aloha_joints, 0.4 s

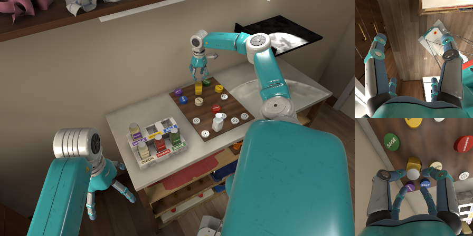R joints 70 91 -80 65 -74 79 93, 437 -653 899, 0 -1 -100, 25 97 -1, 47, tips 0 -30 123, 30 0 123, 0 30 123, -30 0 123. L joints 111 50 -76 93 -65 97 -22, 445 126 1088, 0 0 -100, 0 -100 0, 126, tips 0 73 123, 73 0 123, 0 -73 123, -73 0 123. Torso joints 382. Base. Camera 153 285 1659, 28 -60 -75, -93 -36 -5
[1.939, 0.868, -1.325, 1.617, -1.136, 1.687, -0.380, 1.00, 0.000, 0.073, 0.123, 0.073, 0.000, 0.123, 0.000, -0.073, 0.123, -0.073, 0.000, 0.123, 1.217, 1.581, -1.395, 1.136, -1.289, 1.383, 1.624, 0.37, 0.000, -0.030, 0.123, 0.030, 0.000, 0.123, 0.000, 0.030, 0.123, -0.030, 0.000, 0.123, 0.382, 0.000, 0.000, 0.000]

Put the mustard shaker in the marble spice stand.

[1.936, 0.868, -1.326, 1.618, -1.138, 1.685, -0.380, 1.00, 0.000, 0.073, 0.123, 0.073, 0.000, 0.123, 0.000, -0.073, 0.123, -0.073, 0.000, 0.123, 1.190, 1.545, -1.461, 1.108, -1.263, 1.308, 1.607, 0.37, 0.000, -0.030, 0.123, 0.030, 0.000, 0.124, 0.000, 0.030, 0.123, -0.030, 0.000, 0.123, 0.384, 0.000, 0.000, 0.000]
